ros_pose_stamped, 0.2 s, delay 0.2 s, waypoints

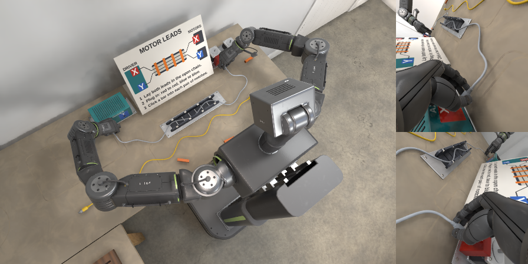R 512 -258 38, 10 0 -99, 3 100 0, 8, tips 12 26 104, 20 45 106, 5 49 105, -9 36 47, -18 35 43. L 513 368 36, 22 -2 -98, 13 99 1, 8, tips 13 -27 104, 20 -48 105, 5 -49 105, -9 -36 47, -18 -35 43. Base. Camera 11 350 1133, 25 -25 -94, -58 -81 6
right_pose: {position: {x: 0.5120, y: -0.2576, z: 0.0381}, orientation: {x: 0.015, y: 0.999, z: 0.001, w: 0.052}}
right_gripper: {position: 0.0084}
right_thumb: {thumb_x: 0.0122, thumb_y: 0.0261, thumb_z: 0.1041}
right_index: {index_x: 0.0204, index_y: 0.0451, index_z: 0.1057}
right_middle: {middle_x: 0.0055, middle_y: 0.0491, middle_z: 0.1049}
right_ring: {ring_x: -0.0088, ring_y: 0.0361, ring_z: 0.0468}
right_little: {little_x: -0.0182, little_y: 0.0349, little_z: 0.0429}
left_pose: {position: {x: 0.5134, y: 0.3679, z: 0.0357}, orientation: {x: 0.064, y: 0.992, z: -0.003, w: 0.110}}
left_gripper: {position: 0.0084}
left_thumb: {thumb_x: 0.0129, thumb_y: -0.0274, thumb_z: 0.1045}
left_index: {index_x: 0.0198, index_y: -0.0479, index_z: 0.1052}
left_middle: {middle_x: 0.0054, middle_y: -0.0490, middle_z: 0.1050}
left_ring: {ring_x: -0.0086, ring_y: -0.0358, ring_z: 0.0473}
left_little: {little_x: -0.0181, little_y: -0.0346, little_z: 0.0431}
base: {forward: 0.0000, left: 0.0000, turn_left: 0.000}

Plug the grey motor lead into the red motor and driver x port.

right_pose: {position: {x: 0.5216, y: -0.2569, z: 0.0379}, orientation: {x: 0.017, y: 0.999, z: 0.000, w: 0.052}}
right_gripper: {position: 0.0000}
right_thumb: {thumb_x: 0.0141, thumb_y: 0.0342, thumb_z: 0.1020}
right_index: {index_x: 0.0192, index_y: 0.0408, index_z: 0.1036}
right_middle: {middle_x: 0.0052, middle_y: 0.0458, middle_z: 0.1035}
right_ring: {ring_x: -0.0090, ring_y: 0.0364, ring_z: 0.0464}
right_little: {little_x: -0.0179, little_y: 0.0349, little_z: 0.0430}
left_pose: {position: {x: 0.5236, y: 0.3680, z: 0.0354}, orientation: {x: 0.070, y: 0.991, z: -0.002, w: 0.114}}
left_gripper: {position: 0.0000}
left_thumb: {thumb_x: 0.0129, thumb_y: -0.0346, thumb_z: 0.1025}
left_index: {index_x: 0.0191, index_y: -0.0445, index_z: 0.1040}
left_middle: {middle_x: 0.0051, middle_y: -0.0448, middle_z: 0.1030}
left_ring: {ring_x: -0.0089, ring_y: -0.0353, ring_z: 0.0469}
left_little: {little_x: -0.0175, little_y: -0.0338, little_z: 0.0436}
base: {forward: 0.0002, left: -0.0001, turn_left: -0.001}
